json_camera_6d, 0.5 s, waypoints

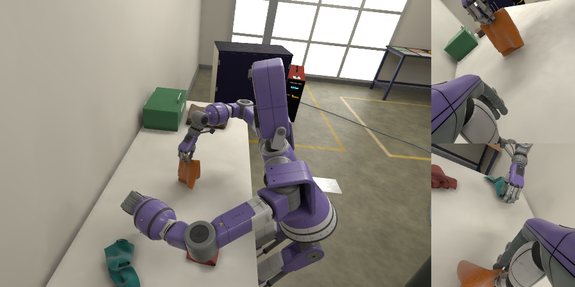R -138 88 1362, -6 82 57, -60 43 -68, 2, tips 11 32 125, 21 48 125, 3 49 126, -13 47 121. L -289 310 1140, -15 81 57, -11 56 -82, 40, tips 15 -19 124, 21 -74 125, 4 -75 125, -12 -75 122. Base. Camera 991, 9 -83 -54
{"right": {"position": [-0.138, 0.088, 1.362], "rotation": [0.800, 0.381, -0.464, -0.598, 0.432, -0.675], "gripper": 0.002, "thumb": [0.011, 0.032, 0.125], "index": [0.021, 0.048, 0.125], "middle": [0.003, 0.049, 0.126], "ring": [-0.013, 0.047, 0.121]}, "left": {"position": [-0.289, 0.310, 1.140], "rotation": [0.982, 0.189, -0.001, -0.109, 0.560, -0.821], "gripper": 0.040, "thumb": [0.015, -0.019, 0.124], "index": [0.021, -0.074, 0.125], "middle": [0.004, -0.075, 0.125], "ring": [-0.012, -0.075, 0.122]}, "base": [0.000, 0.000, 0.000]}

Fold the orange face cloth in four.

{"right": {"position": [-0.074, 0.045, 1.435], "rotation": [0.566, 0.484, -0.667, -0.824, 0.349, -0.446], "gripper": 0.000, "thumb": [0.020, 0.073, 0.105], "index": [0.019, 0.027, 0.114], "middle": [0.005, 0.036, 0.119], "ring": [-0.012, 0.047, 0.121]}, "left": {"position": [-0.288, 0.310, 1.140], "rotation": [0.982, 0.190, -0.001, -0.109, 0.559, -0.822], "gripper": 0.040, "thumb": [0.015, -0.019, 0.124], "index": [0.021, -0.074, 0.125], "middle": [0.004, -0.075, 0.125], "ring": [-0.013, -0.074, 0.122]}, "base": [0.000, 0.000, 0.000]}
